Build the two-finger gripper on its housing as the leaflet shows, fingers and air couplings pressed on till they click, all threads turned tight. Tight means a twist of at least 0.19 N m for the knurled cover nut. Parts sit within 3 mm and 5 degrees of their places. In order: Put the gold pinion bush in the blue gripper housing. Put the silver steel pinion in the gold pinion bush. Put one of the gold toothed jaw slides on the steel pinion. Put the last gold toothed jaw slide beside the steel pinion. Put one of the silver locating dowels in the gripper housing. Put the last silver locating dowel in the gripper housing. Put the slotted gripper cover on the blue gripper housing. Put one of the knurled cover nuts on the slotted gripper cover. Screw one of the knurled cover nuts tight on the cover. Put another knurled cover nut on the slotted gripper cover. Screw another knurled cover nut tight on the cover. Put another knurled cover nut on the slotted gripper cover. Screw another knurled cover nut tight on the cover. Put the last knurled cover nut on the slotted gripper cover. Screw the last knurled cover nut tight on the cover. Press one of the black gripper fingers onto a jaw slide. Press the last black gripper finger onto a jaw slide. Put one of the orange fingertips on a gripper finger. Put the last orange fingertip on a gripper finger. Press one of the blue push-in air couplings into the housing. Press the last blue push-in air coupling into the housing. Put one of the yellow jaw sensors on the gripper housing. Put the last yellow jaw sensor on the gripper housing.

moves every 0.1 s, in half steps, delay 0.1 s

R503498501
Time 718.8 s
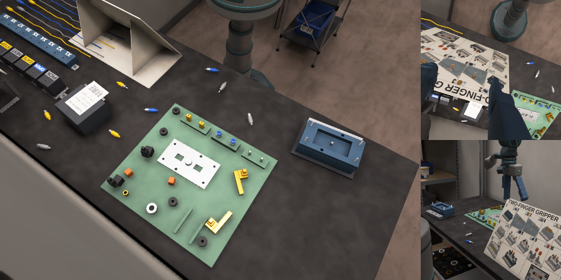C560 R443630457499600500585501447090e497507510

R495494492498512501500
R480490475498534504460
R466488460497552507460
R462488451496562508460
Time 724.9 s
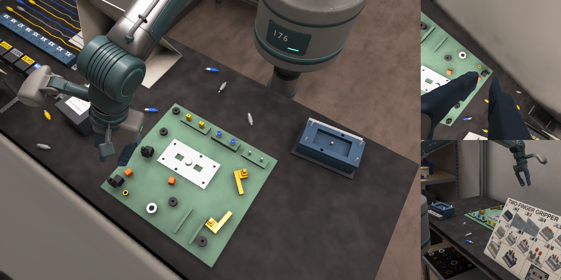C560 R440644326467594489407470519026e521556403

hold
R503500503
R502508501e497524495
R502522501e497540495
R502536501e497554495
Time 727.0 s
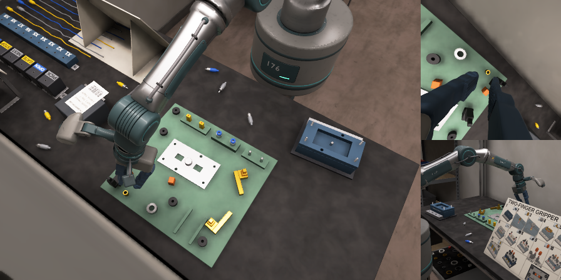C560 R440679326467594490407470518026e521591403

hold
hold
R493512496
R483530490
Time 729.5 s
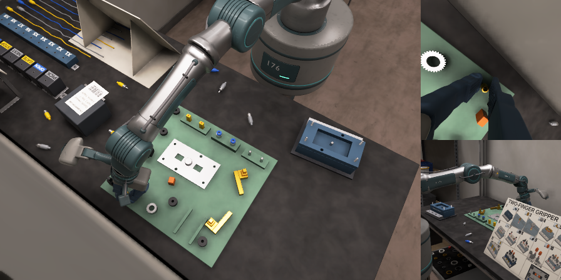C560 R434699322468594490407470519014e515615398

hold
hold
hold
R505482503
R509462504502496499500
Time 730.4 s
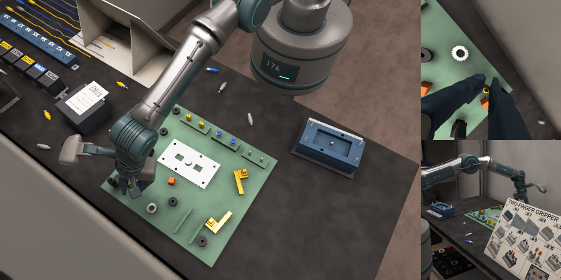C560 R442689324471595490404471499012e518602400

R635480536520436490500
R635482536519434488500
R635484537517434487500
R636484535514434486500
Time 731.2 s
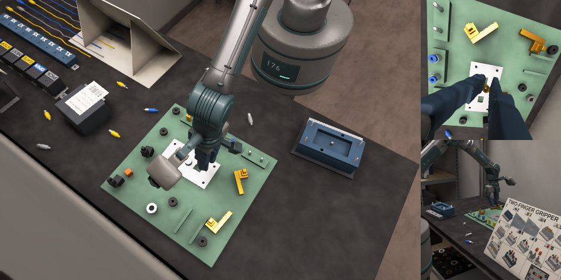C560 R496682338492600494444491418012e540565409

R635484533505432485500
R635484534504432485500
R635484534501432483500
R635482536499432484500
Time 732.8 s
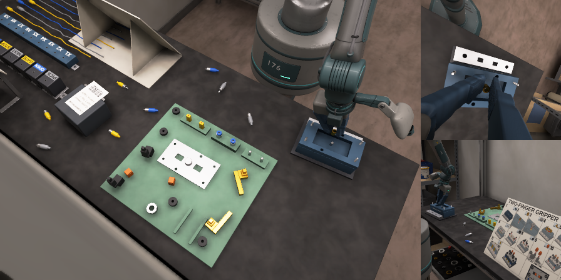C560 R589682361531595501584473453012e575545420

hold
hold
hold
hold
R497498502
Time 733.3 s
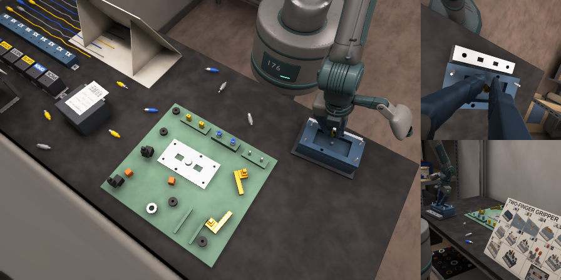C560 R589682361531595501584473453012e575546419

hold
hold
hold
R500494493499500498500
R502492485500500496500
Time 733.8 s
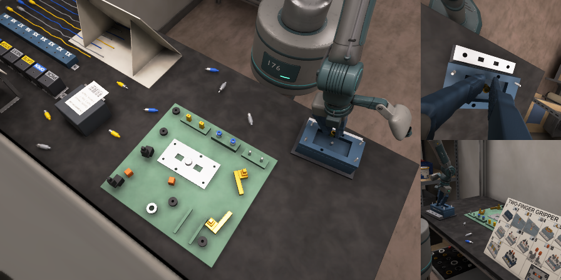C560 R588682361532595501584473453012e574546419

R504500481498500494500
R504510483
R501508490499502498500
R499502498
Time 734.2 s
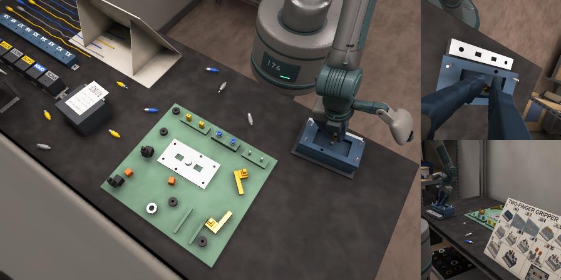C560 R589683357534594500583470453012e574548416

hold
hold
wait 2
R501500504
R501504504499500498500
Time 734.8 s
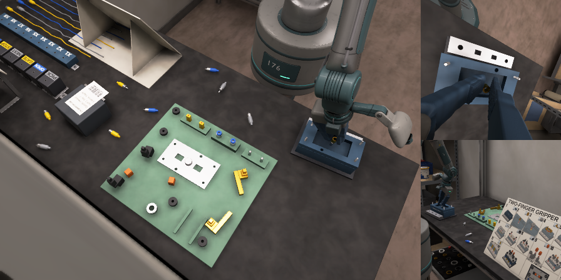C560 R589683357534594500583470453012e574548416

R501506504
R499508503499500498500
R499508503
R499510503
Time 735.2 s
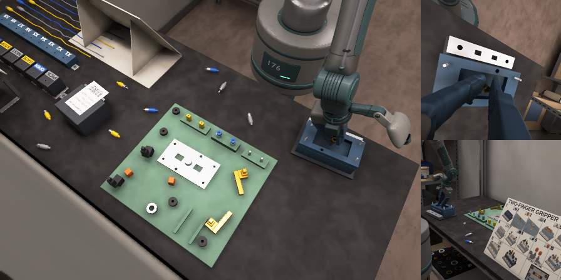C560 R589685357535594500582469453012e573549415

R499508503
R499508503
R499508503
R499510503
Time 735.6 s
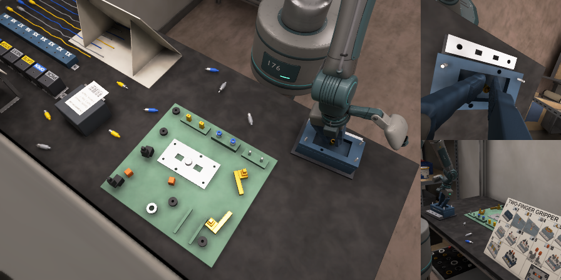C560 R589687357535594500582469453012e573550413

R499506503
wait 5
R498498504
hold
hold
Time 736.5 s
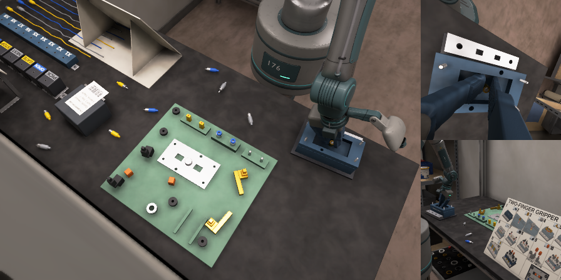C560 R589689357535594499582468453012e573551412

R499498506500500500510
R501498504500500500505
hold
R498500504
hold
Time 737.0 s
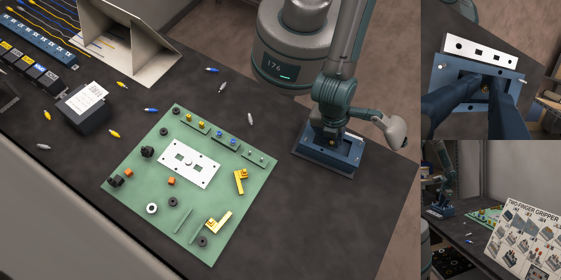C560 R589688357535594499583469453019e573551412

R498498501
R500494500
R500474500
R497452502
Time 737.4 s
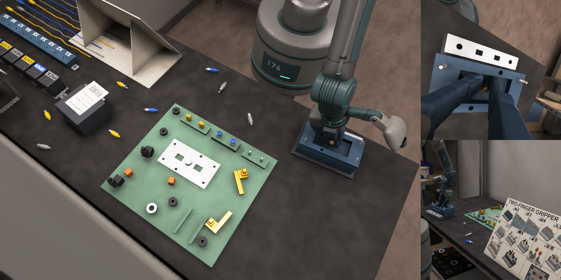C560 R589688357535594500582469453017e573551412

R481430496499502503500
R455428487499504506517
R421450471497506507500
R391480460498508508500
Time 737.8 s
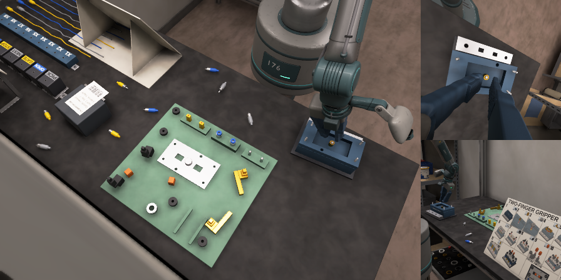C560 R583675355533594498582470452017e573546420

R376502455497510509500
R374508455495510511500
R375510458496510511500
R374510457497510512500
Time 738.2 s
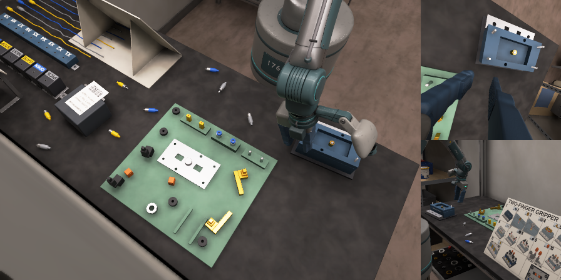C560 R558676346527596494581474447034e564549417

R373510455497510512500
R374510455494510512500
R374510454495510512500
R374510455495512512500
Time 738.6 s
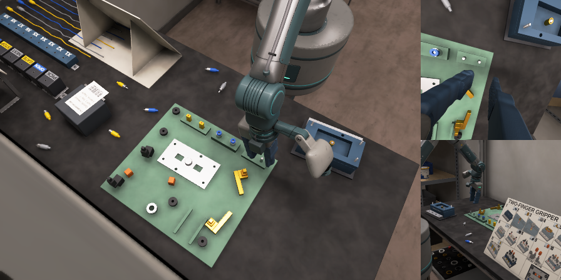C560 R533678337520598491578479442034e553556412

R374510454494512511500
R373510456494510511500
R374510454493510513500
R375510455493510513500
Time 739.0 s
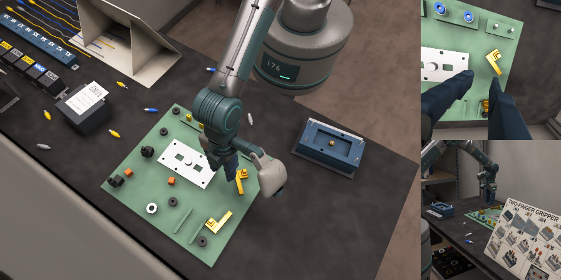C560 R507680327512598487575482436034e542566407

R375510455492510511500
R375510454493510510500
R375512452493510510500
R377514454492510512500
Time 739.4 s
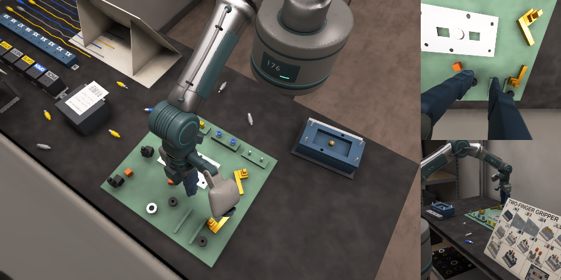C560 R481682318505598483571485432034e531580402

R390524459492510512500
R408534466492508509500
R443544479495506506500
R473544489496504505500
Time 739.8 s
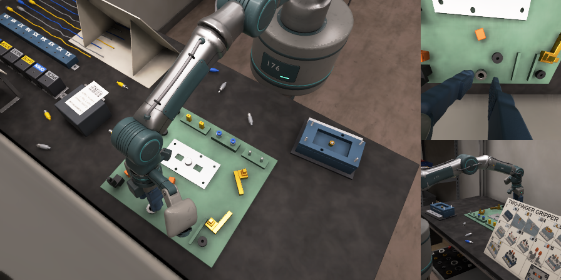C560 R459688310498598479568486428034e520603398

R497528495
R503510500
hold
R503496502499500502500
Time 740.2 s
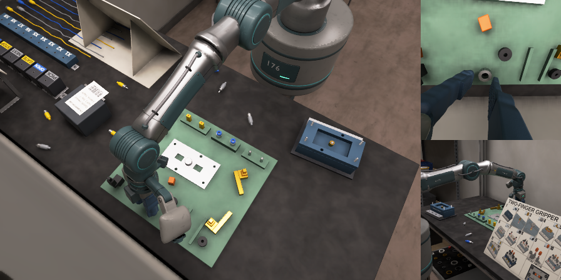C560 R457693309496598478567486427034e519612397

hold
hold
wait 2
R505498504
R508498503
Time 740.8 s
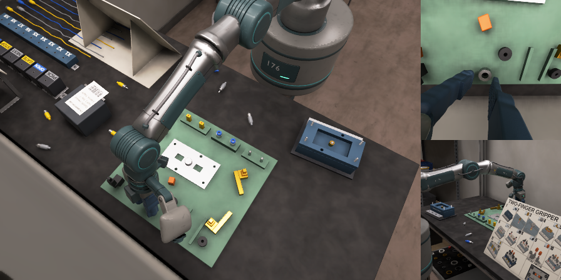C560 R457693309496597478567486427034e519611397

R508498503
hold
hold
hold
R503502500
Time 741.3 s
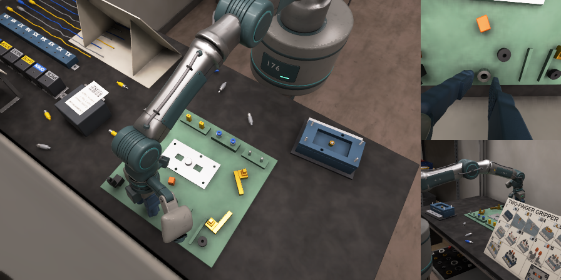C560 R458693309496597478567486427034e519610397

R503508500500500503500
R503518500
R503522502
R502518504
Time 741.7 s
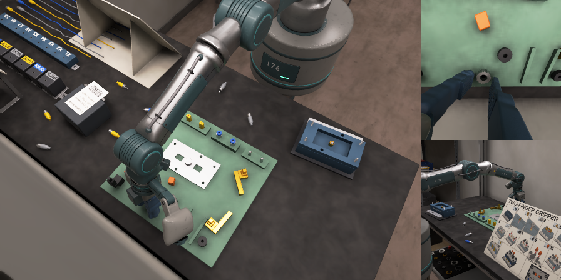C560 R458696309495597478567487427034e519612396

R499510507
hold
hold
hold
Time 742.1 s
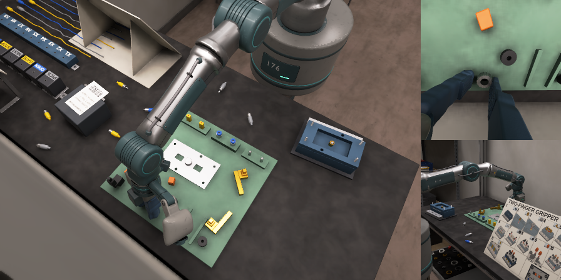C560 R457699309495597478567487427034e519613396

R503498502500500500483
hold
hold
hold
hold
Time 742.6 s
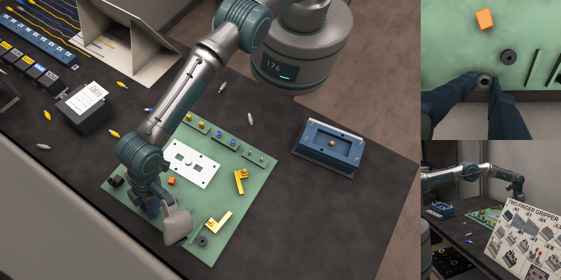C560 R457699309495597478567487427026e519614396

hold
hold
R503496502499500502490
hold
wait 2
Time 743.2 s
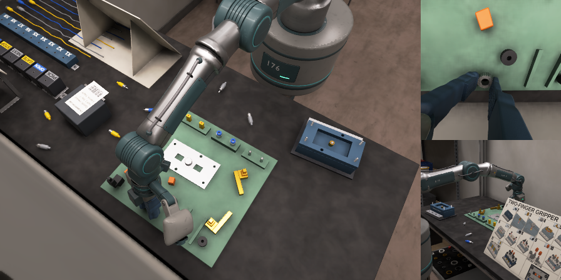C560 R457699309494597478567487427025e519613396

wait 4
R502494504
hold
hold
hold
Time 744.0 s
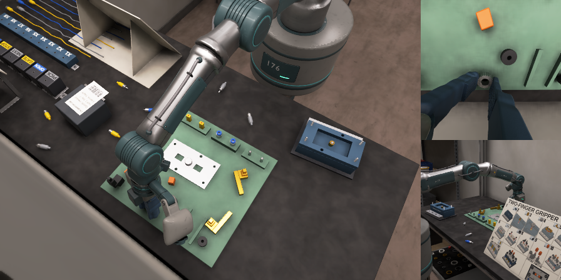C560 R457698309494597478567487427025e519613396

R503478502
R508460503500498500500
R530442511500496500500
R558444523501494498500
R590450534500492500500
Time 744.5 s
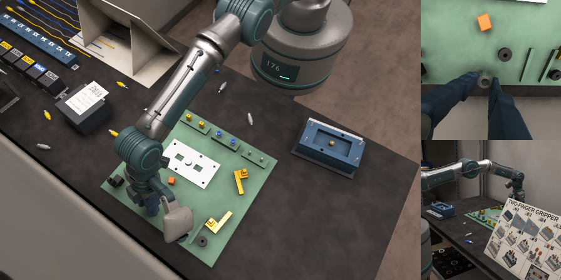C560 R459693310495597478568487428025e520606397

R613464541500492500500
R624476545501490498500
R625482545501490498500
R624484545501490499500
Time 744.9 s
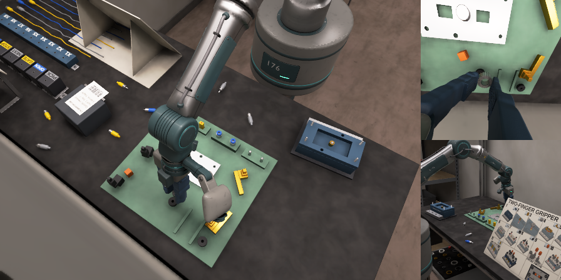C560 R480685317495597476573487433025e531579402

R625482545501490499500
R627482544503490497500
R626484544503490497500
R625484543501490499500
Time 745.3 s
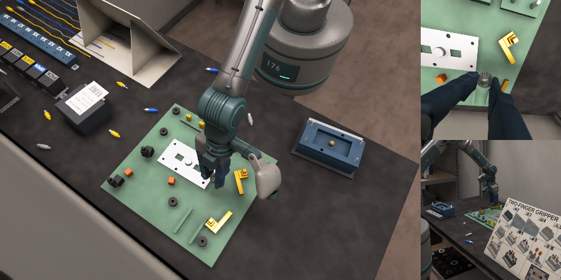C560 R505682325497597476577487438025e544563408

R624484545501490499500
R624484545501490499500
R623484544502490499500
R624484545502490499500
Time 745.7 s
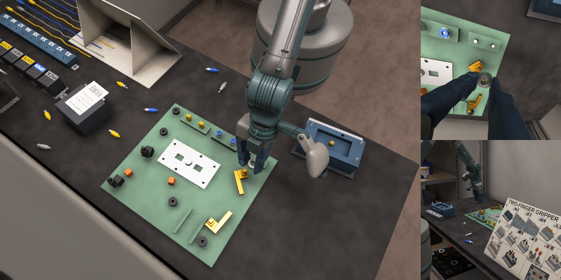C560 R530679334499597476581487443025e557552415

R623482545499490498500
R623482544499490498500
R624484545500490497500
R623486544502490499500
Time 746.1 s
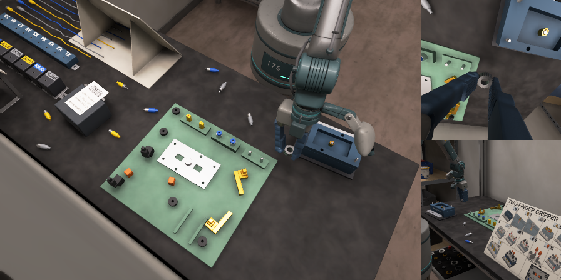C560 R556676342500597475585487449025e569545422

R621490544502490499500
R611502539499492498500
R593518533499492498500
R558534520
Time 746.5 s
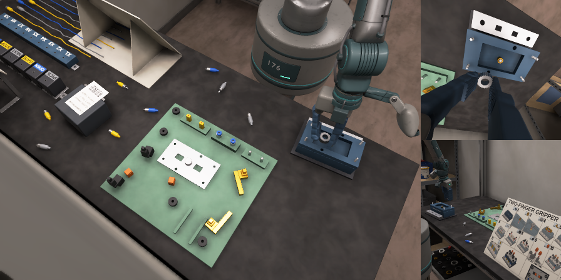C560 R580675350501597475588487455025e580540428

R525542510
R504530502
hold
R499496503500498500500
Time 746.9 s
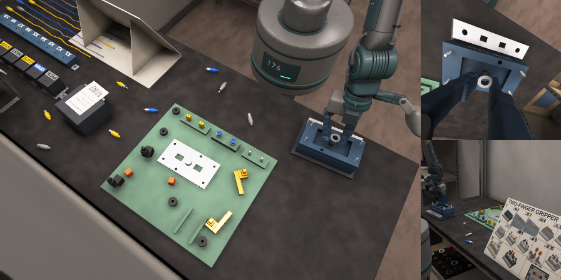C560 R588683353503597476589487456025e583543424

hold
hold
R499498503
hold
R498498504
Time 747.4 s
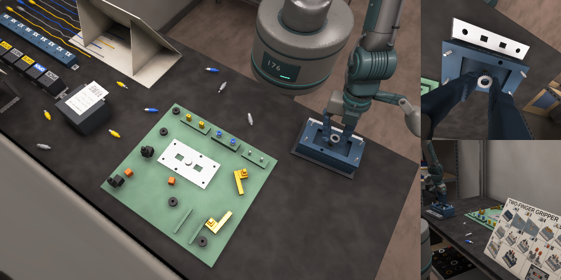C560 R588682353503597476589487457025e583543424

R497498502
R497498502
hold
hold
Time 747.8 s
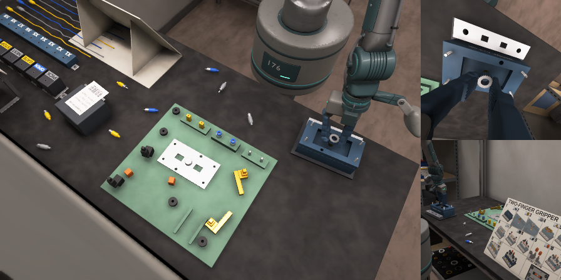C560 R587683353503597476589487457025e583543424

R499498503
R499500503
R501502502502500499500
R503502501
R503504501501500497500
R501506502
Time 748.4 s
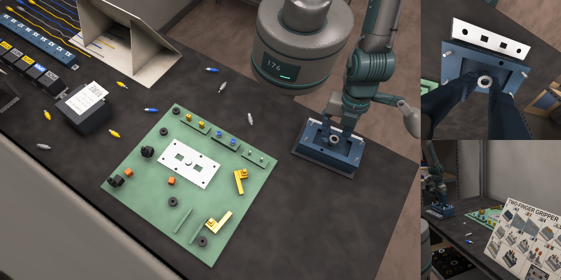C560 R588683353503597477589487457025e583543423

R499508503
R499508503
R499508503
R499508503
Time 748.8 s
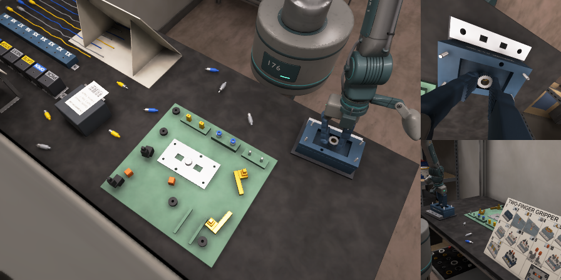C560 R588686352504597477589486457025e583544421

R499508503
R499508503
R499506503
R499504503
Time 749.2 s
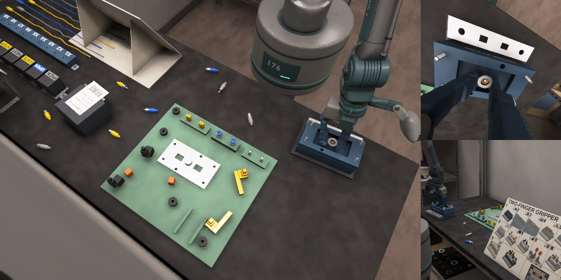C560 R588688352504597477589486457025e583546420

hold
hold
R499498503500500500510
R499498503500500500505
hold
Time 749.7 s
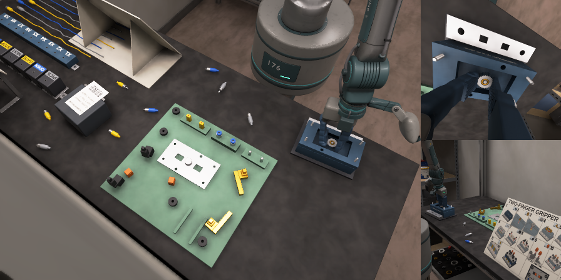C560 R588689352504597477589486457025e583546419

hold
hold
hold
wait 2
R501492502
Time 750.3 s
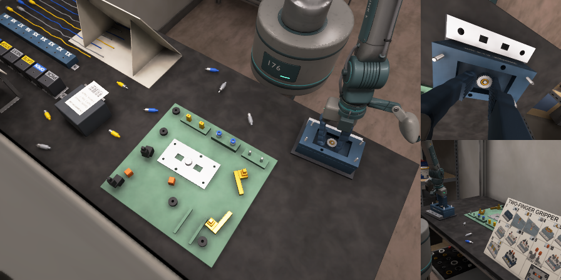C560 R588689352504597477589486457030e583546419

R501472502
R497450502500502500496
R480432498501510497500
R455430492502520496500
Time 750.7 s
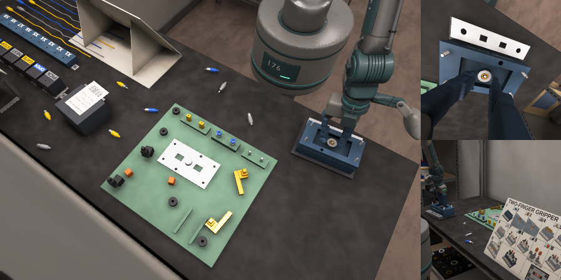C560 R588682352504597477589486456030e583544423

R420450482505532492500
R389478475504540492500
R374500471505544491500
R372508470503544492500
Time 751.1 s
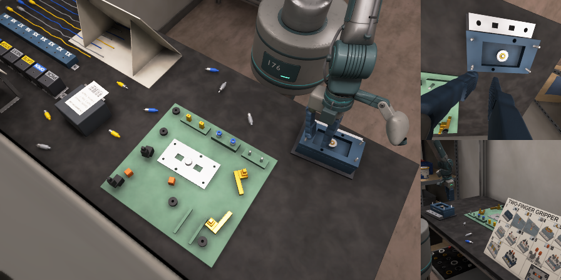C560 R570674348504598478575483436026e576541427

R374510470504544493500
R373510472503544492500
R372510470504544493500
R375514472504544493500
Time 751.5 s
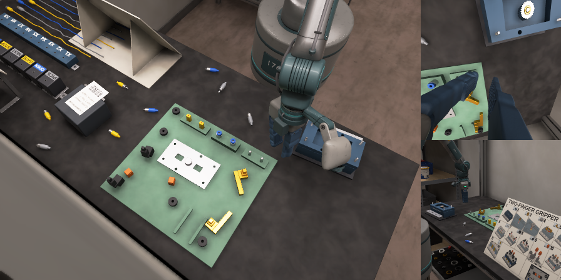C560 R544676342505598480550481416026e564546421

R387524475502542495500
R405534480501536496500
R441542488502526499500
R472544496502516500500
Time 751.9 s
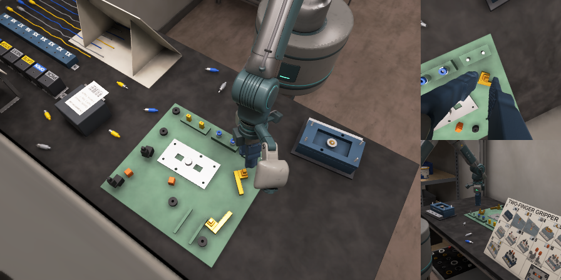C560 R522682337504598482525481405026e552555414

R494528499
R500510502
hold
hold
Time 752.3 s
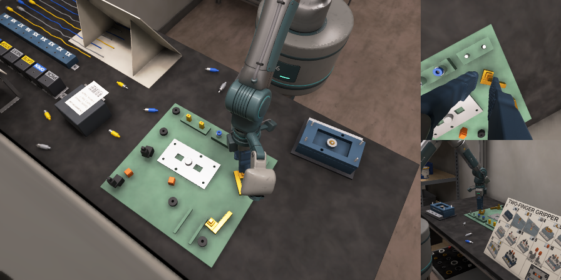C560 R520687337503598482520482404026e549559410

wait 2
R502498500
hold
R502496500
hold
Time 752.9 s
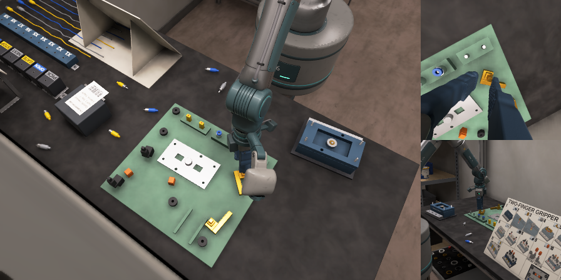C560 R520687336503598482520482404026e549559410

hold
hold
R503504494498502500494
R508510487498502502500
R508516489
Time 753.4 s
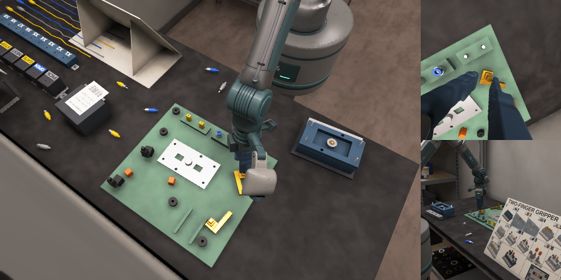C560 R521688336503598482520482404026e549559410

R504520497
R500522502
R499522504
R499516506
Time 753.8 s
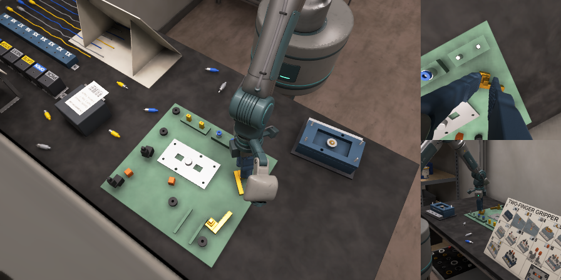C560 R522692334502598482520481404020e549562407

R499510508
hold
hold
hold
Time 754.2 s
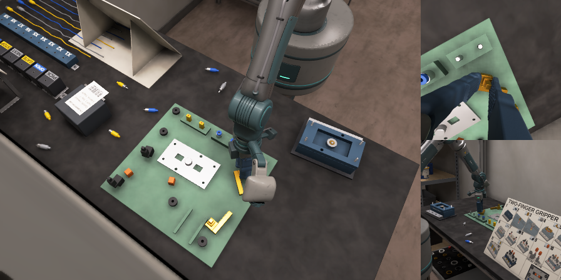C560 R521695335502598481520481404020e548563407

R502498502500500500480
hold
hold
hold
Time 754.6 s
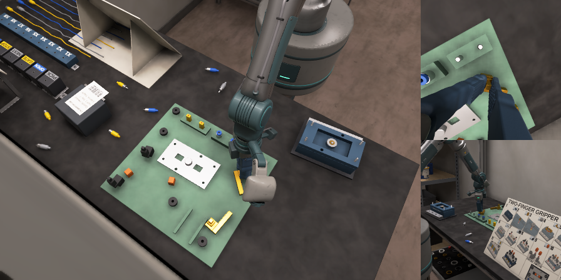C560 R521695335502598481520481404010e549563407

R500498502
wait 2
R500482502
R502462502500498500500
R515438506500488500500
